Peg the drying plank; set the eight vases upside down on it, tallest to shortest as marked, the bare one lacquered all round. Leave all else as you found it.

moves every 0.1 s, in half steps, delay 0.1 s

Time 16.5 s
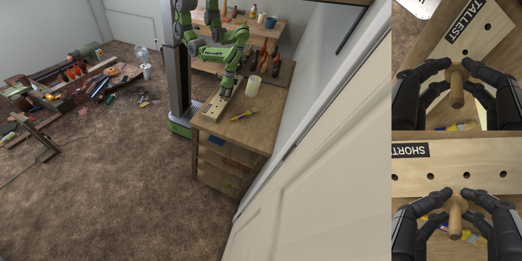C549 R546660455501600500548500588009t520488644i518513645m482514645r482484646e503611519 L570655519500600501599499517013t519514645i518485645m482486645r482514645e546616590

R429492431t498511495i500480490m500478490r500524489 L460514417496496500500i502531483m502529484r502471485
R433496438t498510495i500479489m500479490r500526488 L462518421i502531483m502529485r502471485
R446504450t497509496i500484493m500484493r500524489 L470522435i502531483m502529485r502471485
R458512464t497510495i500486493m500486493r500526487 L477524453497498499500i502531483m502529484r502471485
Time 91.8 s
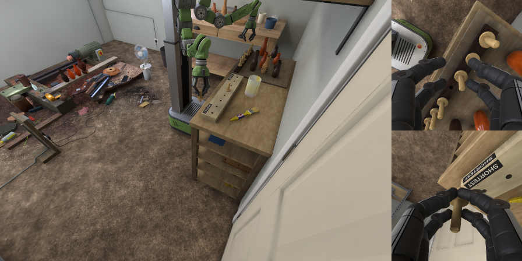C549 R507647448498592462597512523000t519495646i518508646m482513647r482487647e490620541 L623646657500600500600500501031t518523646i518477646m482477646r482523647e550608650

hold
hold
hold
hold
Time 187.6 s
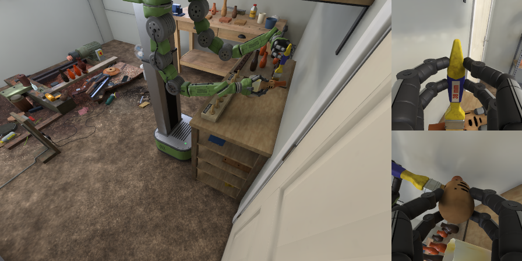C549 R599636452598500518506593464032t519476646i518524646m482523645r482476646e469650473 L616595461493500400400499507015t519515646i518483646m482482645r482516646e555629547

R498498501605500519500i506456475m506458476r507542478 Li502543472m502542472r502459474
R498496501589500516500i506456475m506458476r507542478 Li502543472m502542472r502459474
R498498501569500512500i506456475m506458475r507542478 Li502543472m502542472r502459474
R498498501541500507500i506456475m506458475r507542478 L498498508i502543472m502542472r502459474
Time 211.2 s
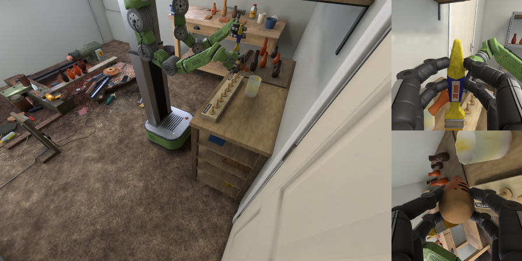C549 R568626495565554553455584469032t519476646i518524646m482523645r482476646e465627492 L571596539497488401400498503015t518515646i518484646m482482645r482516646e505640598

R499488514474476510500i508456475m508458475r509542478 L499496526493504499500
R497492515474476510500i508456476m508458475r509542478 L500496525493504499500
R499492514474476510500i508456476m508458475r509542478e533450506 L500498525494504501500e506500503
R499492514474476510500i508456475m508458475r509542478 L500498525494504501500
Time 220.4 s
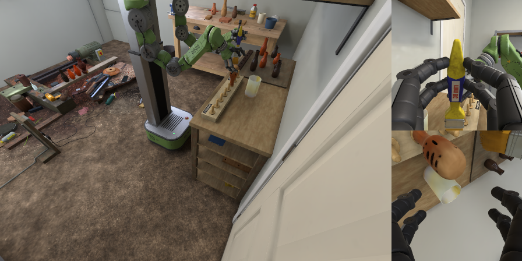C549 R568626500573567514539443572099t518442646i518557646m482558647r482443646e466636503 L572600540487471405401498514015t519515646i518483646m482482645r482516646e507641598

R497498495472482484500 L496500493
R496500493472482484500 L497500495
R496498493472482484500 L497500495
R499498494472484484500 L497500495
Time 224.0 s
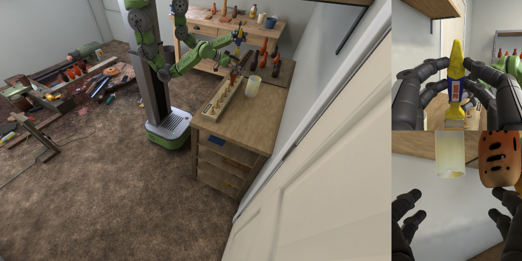C549 R568630495590543507492499600101t518442646i518559647m482558647r482443646e450647505 L572601536487470405401498514015t519515646i518483646m482482645r482516646e506642596

L486500471i501541475m501541475r501457471
L478498482i501541475m501541475r501457471
L471498493i501541475m501541475r501457471
R498504501 L469498502i501541475m501541475r501457471
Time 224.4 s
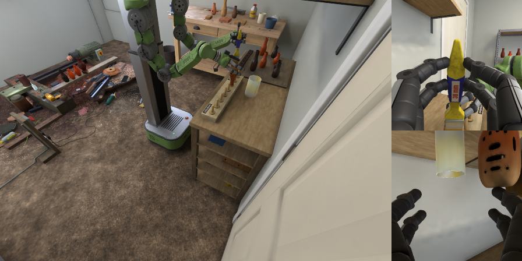C549 R568630495590543507492499600100t518442646i518558647m482558647r482443646e450647505 L569601530489471405401499512015t519515646i518483646m482482645r482516646e502643595

Ri500499499 L469498502i501541475m501541475r501457471
L471498498i501541475m501541475r501457471
L471500493i501541475m501541475r501457471
Ri500501500 L475500489i501541475m501541475r501457471
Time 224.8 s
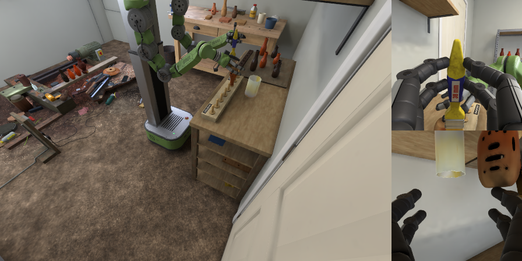C549 R568630495590543507492499600099t518442646i518557646m482558647r482443646e450647505 L562601530490471405401498511015t519515646i518483646m482482645r482516646e496644595

L480498489i501541475m501541475r501457471
L485498497i501541475m501541475r501457471
L491498505i501541475m501541475r501457471
L511500512i501541475m501541475r501457471
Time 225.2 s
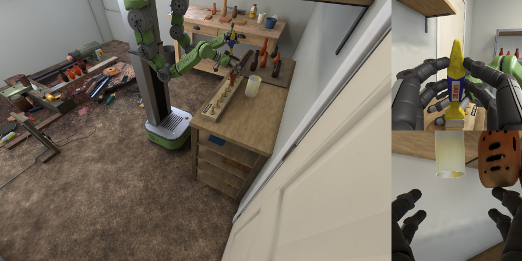C549 R568630495590543507492499600100t518442646i518558646m482558647r482443646e451647505 L558601528489471405401498512015t519515646i518483646m482482645r482516646e493645595

L529500515i502541475m501541475r501457471
L539498517i502541475m501541475r501457471
L542498513i502541475m501541475r501457471
R496502500498502501500 L531498501i502541475m501541475r501457471
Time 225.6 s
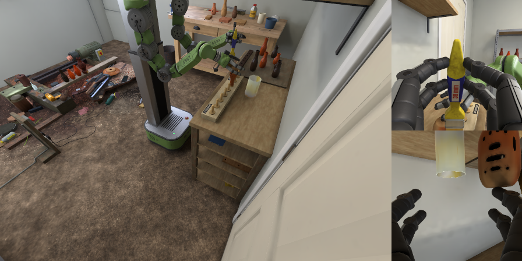C549 R568630495590543507492499600100t518442646i518558646m482558647r482443646e451647505 L564601531489471405401498512015t519515646i518483646m482482645r482516646e498644595

R494502501498506501500 L518500487500500500500i502541475m501541475r501457471
R491504500498510501500 L516500484500506500500i502541475m501541475r501457471
R489504501498514501500i500500501 L518498487500516500500i502541475m501541475r501457471
R489504501498516501500 L526498490500524500500i502541475m502541475r501457471
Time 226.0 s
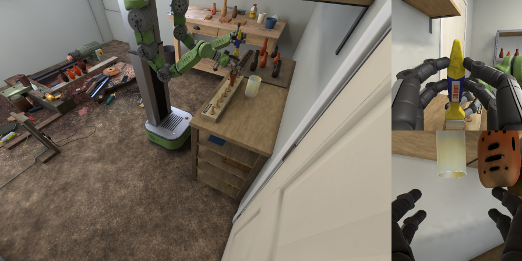C549 R568630495590543504497499600100t518442646i518558646m482558647r482443646e450648506 L570601530487470405401498514015t519515646i518483646m482482645r482516646e504642595

R492504502498518501500 L534498490500528500500i502541475m502541475r501457471
R490504503498518501500 L533496488500528500500i502541475m502541475r501457471
R488504502498518501500 L525496488500522500500i502541475m502541475r501457471
R488504502498518501500 L523498487500514500500i502541475m502541475r501457471
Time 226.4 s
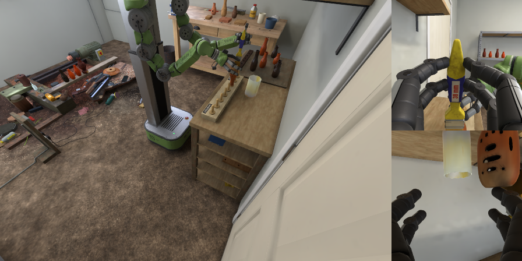C549 R566630495590543492509498600100t518442646i518558647m482558647r482443646e448648508 L576601528468470410406498534015t519515646i518483646m482482645r482516646e520635592

R488504502498518501500 L522498485i502541475m502541475r501457471
R488504502497518502500i500500499 L521498484500502500500i502541475m502541475r501457471
R488504502497520502500 L517498481i502541475m502541475r501457471
R490504503498520501500 L511498480i502541475m502541475r501457471
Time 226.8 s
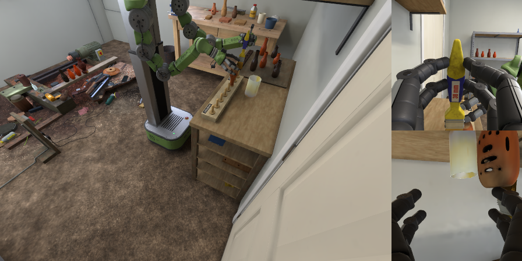C549 R564630495588543480523498597100t518442646i518558647m482558647r482443646e447649510 L581601525462470413409498541015t519515646i518483646m482482645r482516646e529629590

R490504503498518501500i500499500 L507500480i502541475m502541475r501457471
R489504504498518501500 L508498486i502541475m502541475r501457471
R489502504498518501500 L508496491502498499500i502541475m502541475r501457471
R490502503498520501500 L501492486509498495500i502541475m502541475r501457471
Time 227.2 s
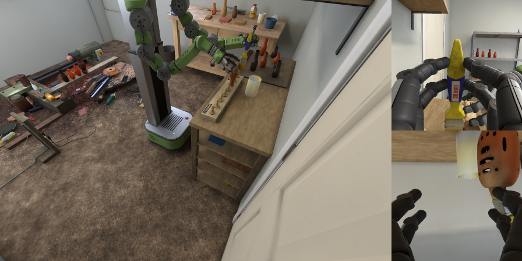C549 R562630496584543468536498593101t518442646i518559646m482558647r482443646e447648512 L584601521462470413409498541015t519515646i518483646m482482645r482516646e532627588

R491502505498520501500 L491490473515500494500i502541475m502541475r502457471
R490502506498518501500i500498501 L484486456522500490500i502541475m502541475r502457471
R489502504498518501500 L478486446529500486500i502541475m502541475r502457471
R490504503499518503500 L476488442530500488500i502541475m502541475r502457471
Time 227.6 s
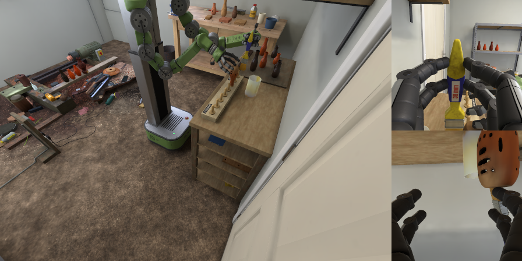C549 R560630497579543457549498587101t518442646i518559646m482558647r482443646e448648514 L583600515461481410408498540015t519515646i518483646m482482645r482516646e533624586

R491504505499518503500 L473490440529500486500i502541475m502541475r502457471
R491504505498520501500 L460494438529504486500i502541475m502541475r502457471
R492504507498520501500 L448496433531508485500i502541475m502541475r502457471
R491504508499518503500 L443498431529510486500i502541475m502541475r502457471
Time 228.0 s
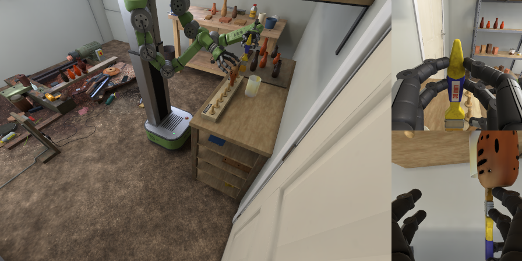C549 R558630498572543446560498580101t518442646i518559647m482558647r482443646e451647517 L577599502459506409409499541015t519515646i518483646m482482645r482516646e533620579

R490502506498518504500 L444500438526510485500i502541475m502541475r502457471
R491502505497520502500i500498501 L450502460519512489500i502541475m502541475r502457471
R492504507498518501500 L454500487510516494500i502541475m502541475r502457471
R493504508499516503500 L456500511505522497500i502541475m502541475r502457471
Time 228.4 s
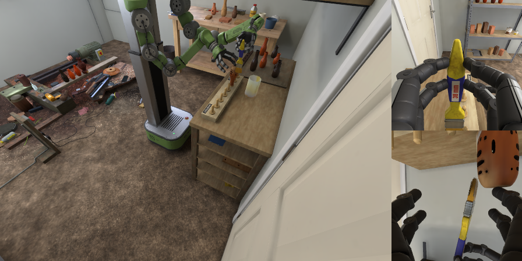C549 R557630499564543436571498570100t518442646i518559647m482558647r482443646e455645520 L565600490453527416413499548015t519515646i518483646m482482645r482516646e531616571

R495502507499516503500 L456500523502526499500i502541475m502541475r502457471
R496502505499512503500i500497500 L466498526500522500500i502541475m502541475r502457471
R495502503499508503500 L480498525500516500500i502541475m502541475r502457471
L489498525i502541475m502541475r502457471
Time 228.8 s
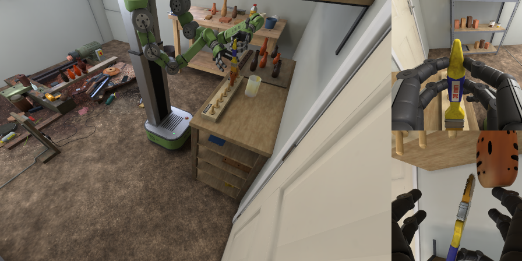C549 R556630500557544430578498562100t518442646i518558647m482558647r482443646e458644522 L557600494441529425421499562015t519515646i518483646m482482645r482516646e531615570

R497504499498502501500 L490500524i502541475m502541475r502457471
L483498523i502541475m502541474r502457470
L478498522i502541475m502541474r502457470
L479498519i502541475m502541474r502457470
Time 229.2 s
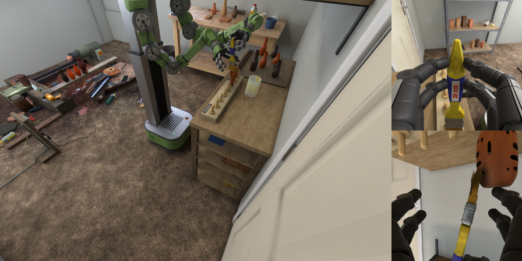C549 R555630500555543429579498561100t518442646i518558647m482558647r482443646e459643523 L554600499438529427423499564015t519515646i518483646m482482645r482516646e530616572

L481500520i502541475m502541474r502457470
L486500524i502541475m502541474r502457470
L490500524i502541475m502541474r502457470
L495498519i502541475m502541474r502457470
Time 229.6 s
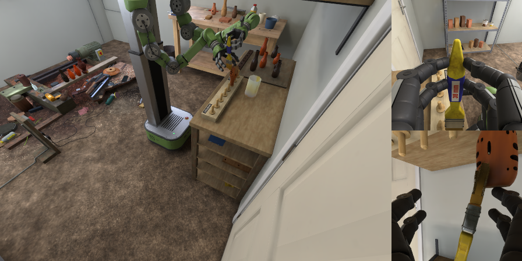C549 R555630500555543429579498561100t518442646i518558647m482558647r482443646e459643523 L550600504438529427423499564015t519515646i518483646m482482645r482516646e526619575

Re502498499 L493498513i502541475m502541475r502457471e502506503
L494498506500502500500i502541475m502541475r502457471
Li502541475m502541474r502457470
Li502541475m502541474r502457470
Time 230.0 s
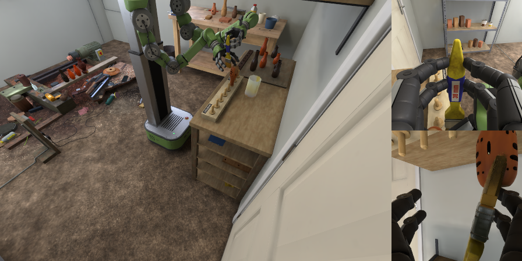C549 R555630500555543429579498561100t518442646i518558647m482558647r482443646e459643523 L550600507438529427424499565015t519515646i518483646m482482645r482516646e526620577

Li502541475m502541474r502457470
L498498497i502541475m502541474r502457470
L498498488i502541475m502541474r502457470
L499498473i502541475m502541474r502457470
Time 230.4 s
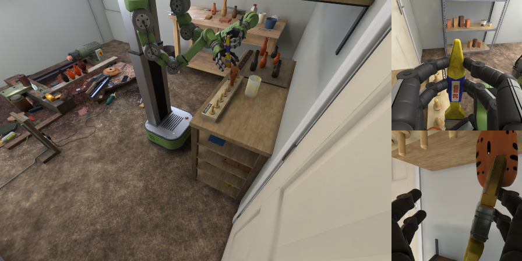C549 R555630500555543429579498561100t518442646i518558647m482558647r482443646e459643523 L550600507438529427424499565015t519515646i518483646m482482645r482516646e526620576

L504500463i502541475m502541474r502457470
L513500458i502541475m502541475r502457471
Ri500499501 L517498465i502541475m502541474r502457470
L518498476i502541475m502541474r502457470
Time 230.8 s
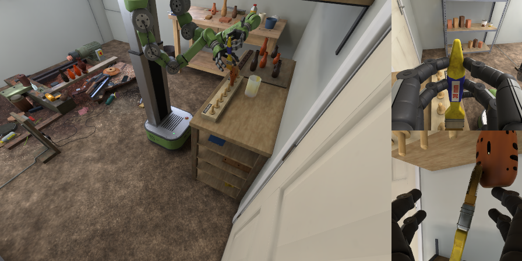C549 R555630500555543429579498561100t518442646i518558647m482558647r482443646e459643523 L551600500437529428424499565015t519515646i518483646m482482645r482516646e528618573

L517500490499494498500i502541475m502541474r502457470
L516498500500490500500i502541476m502541475r502457471
L514498501502482499500i502541475m502541474r502457470
L513498495502472499500i502541475m502541474r502457470
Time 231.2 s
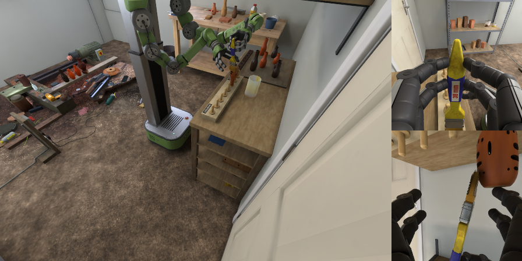C549 R555630500555543429579498561101t518442646i518559647m482558647r482443646e459643523 L556600497440529426422499563015t519515646i518483646m482482645r482516646e530616571

Ri500497500 L513500490500466500500i502541475m502541475r502457470
L516498488499464498500i502541475m502541475r502457470
L517498490499462498500i502541475m502542475r502457470
Ri500497500 L518500492500462500500i502541475m502542475r502457470
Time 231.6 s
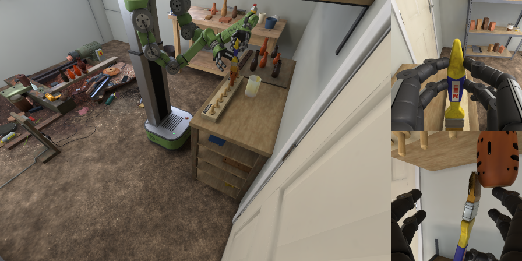C549 R555630500555543429579498561100t518442646i518558647m482558647r482443646e459643523 L560600495459530414410499543015t519515646i518483646m482482645r482516646e526622574

L519500494500462500500i502541475m502542474r502457470
L519498496499462498500i502541475m502542474r502457470
L519498496499464498500i502541475m502542474r502457470
L520498498500464500500t499470483i502541475m502542474r502457470
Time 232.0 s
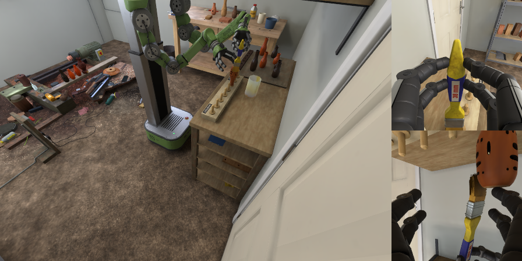C549 R555630500555543429579498561100t518442646i518558646m482558647r482443646e459643523 L566600493485529405401499515015t519514646i518483646m482481645r482516646e519628577

L519500501502464499500i502541475m502542474r502457470
L515500503502466499500i502541475m502542474r502457470
L515498503500474500500i502541475m502542474r502457470
L516498505500484500500i502541475m502542474r502457470
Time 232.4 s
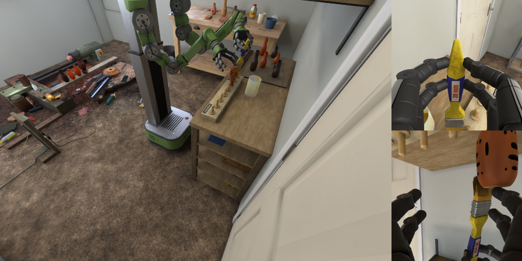C549 R555630500555543429579498561100t518442646i518558646m482558647r482443646e459643523 L571600493511530405401499488015t519514646i518483646m482481645r482516646e512632578

L520500507500492500500i502541475m502542474r502457470
L523500508i502541475m502542474r502457470
L523500512i502541475m502542474r502457470
L519498517i502541475m502542474r502457470
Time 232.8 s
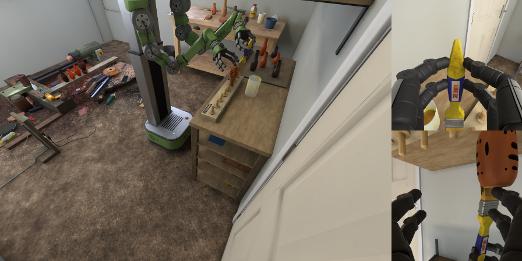C549 R555630500555543429579498561099t518442646i518557646m482558647r482443646e459643523 L576600495518529406402499481015t518515646i518483646m482481645r482516646e513632578

Ri500499501 L512496516i502541475m502542474r502457470
R497502499 L508498514i502541475m502542474r502457470
L514500504i502541475m502542474r502457470
L523500496i502541475m502542474r502457470
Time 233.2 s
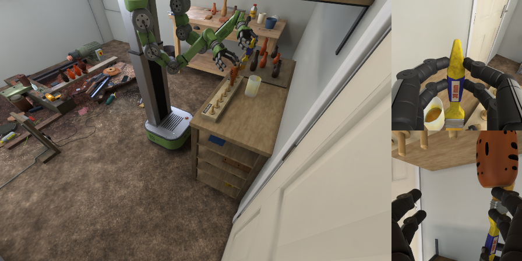C549 R555630500555543429579498561100t518442646i518558647m482558647r482443646e459643523 L580600498518529406402499481015t518515646i518483646m482481645r482516646e515631580

L529498498i502541475m502542474r502457470
L529498502i502541475m502542474r502457470
L517498502i502541475m502542474r502457470
Li502541475m502542474r502457470
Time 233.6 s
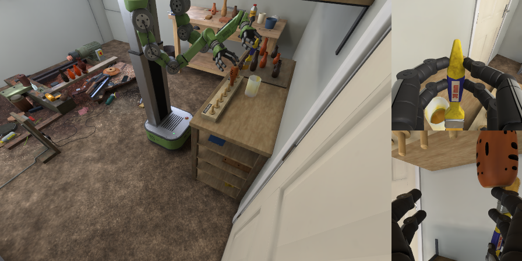C549 R555630500555543429579498561100t518442646i518558647m482558647r482443646e459643523 L586600498518529406402499481015t518515646i518483646m482481645r482516646e519629579

Li502541475m502542474r502457470
Li502541475m502542474r502457470
Li502541475m502542474r502457470
Ri500499500 Li502541475m502542474r502457470
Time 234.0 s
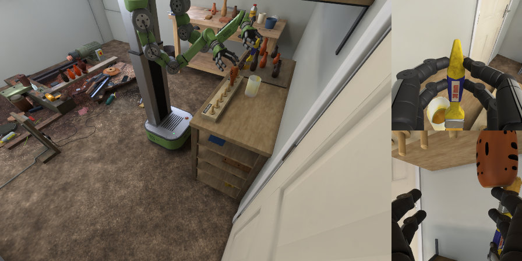C549 R555630500555543429579498561100t518442646i518557647m482558647r482443646e459643523 L587600498518529406402499481015t518515646i518483646m482481645r482516646e519629579

R499496498i500500499 Li502541475m502542474r502457470
R497482499 Li502541475m502542474r502457470
R497470499i500501500 Li502541475m502542474r502457470
R497466499 Li502541475m502542474r502457470
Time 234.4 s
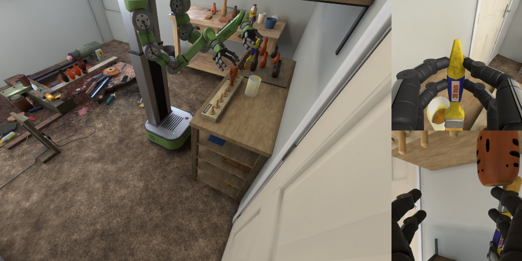C549 R556629500555544429579499561099t518442646i518557646m482558647r482443646e460643523 L587600498518529406402499481015t518515646i518483646m482481645r482516646e519629579

R497474499 Li502541475m502542474r502457470
Li502541475m502542474r502457470
R497496499 Li502541475m502542474r502457470
Li502541475m502542474r502457470
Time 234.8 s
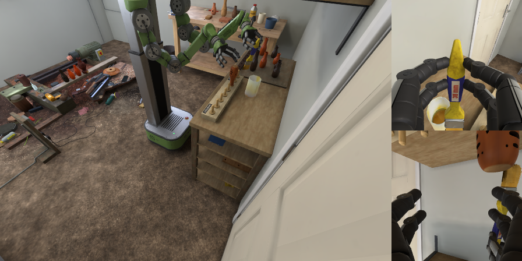C549 R555624500555544429579499561100t518442646i518558647m482558647r482443646e462641524 L587600498518529406402499481015t518515646i518483646m482481645r482516646e519629579

Li502541475m502542474r502457470
Li502541475m502542474r502457470
Li502541475m502542474r502457470
R497500499 Li502541475m502542474r502457470
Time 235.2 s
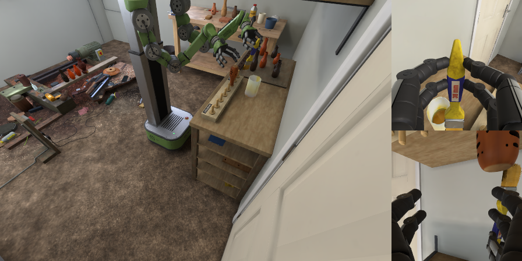C549 R556624500555544429579499561100t518442646i518558647m482558647r482443646e462641524 L587600498518529406402499481015t518515646i518483646m482481645r482516646e519629579

Li502541475m502542474r502457470
R497500499 Li502541475m502542474r502457470
Li502541475m502542474r502457470
Li502541475m502542474r502457470
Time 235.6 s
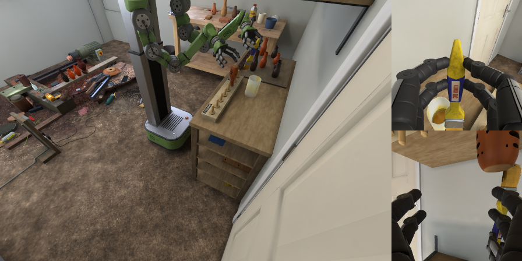C549 R556624500555544429579499561100t518442646i518558647m482558647r482443646e462641524 L587600498518529406402499481015t518515646i518483646m482481645r482516646e519629579

Li502541475m502542474r502457470
Li502541475m502542474r502457470 B506494500
Li502541475m502542474r502457470 B517485500
Li502541475m502542474r502457470 B528475500
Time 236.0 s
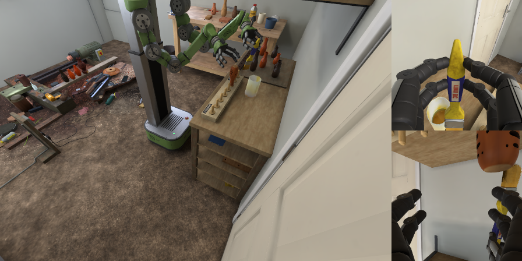C549 R556624500555543429579499561100t518442646i518558647m482558647r482443646e462641523 L587600498518529406402499481015t518515646i518483646m482481645r482516646e519629578

Li502541475m502542474r502457470 B536467500
Li502541475m502542474r502457470 B541462500
Li502541475m502542474r502457470 B542462500
Li502541475m502542474r502457470 B539465500
